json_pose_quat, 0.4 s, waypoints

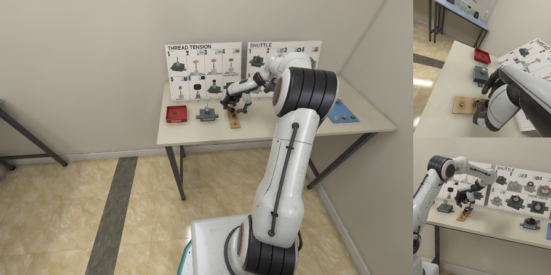R 667 -74 51, -8 7 -99, 42 91 3, 13, tips 25 42 155, 25 91 157, 9 62 105, -14 57 94, -30 55 85. Camera 19 146 642, 64 -8 -77, -12 -99 0
{"arm": {"position": [0.667, -0.074, 0.051], "rotation": [0.045, -0.216, -0.975, -0.024], "gripper": 0.013, "thumb": [0.025, 0.042, 0.155], "index": [0.025, 0.091, 0.157], "middle": [0.009, 0.062, 0.105], "ring": [-0.014, 0.057, 0.094], "little": [-0.030, 0.055, 0.085]}}

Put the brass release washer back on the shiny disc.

{"arm": {"position": [0.667, -0.077, 0.025], "rotation": [0.046, -0.215, -0.975, -0.019], "thumb": [0.025, 0.043, 0.155], "index": [0.025, 0.089, 0.157], "ring": [-0.014, 0.058, 0.093], "little": [-0.031, 0.056, 0.084]}}
